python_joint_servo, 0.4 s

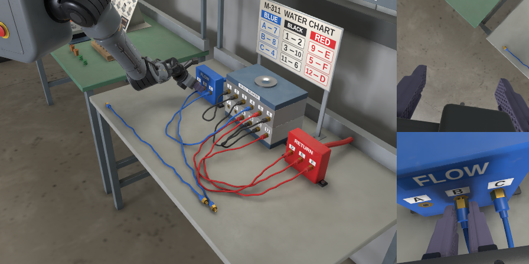R joints 27 8 -36 49 26 -44 -136, 656 -271 853, 60 -37 -71, -52 -85 0, 18. L joints 143 -3 132 72 78 61 -144, 533 397 1439, 0 0 -100, 0 -100 0, 94. Torso joints 589. Base. Camera -763 -975 1771, 72 36 -59, 44 -90 -1
right.servo_j([0.472, 0.147, -0.635, 0.862, 0.450, -0.772, -2.371])
right.gripper.move(0.018)
left.servo_j([2.490, -0.054, 2.307, 1.249, 1.355, 1.059, -2.519])
left.gripper.move(0.094)
torso.move(0.589)
base.move(0.000, 0.000, 0.000)

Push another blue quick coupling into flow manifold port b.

right.servo_j([0.518, 0.145, -0.633, 0.795, 0.434, -0.727, -2.358])
right.gripper.move(0.000)
left.servo_j([2.490, -0.048, 2.318, 1.238, 1.355, 1.064, -2.509])
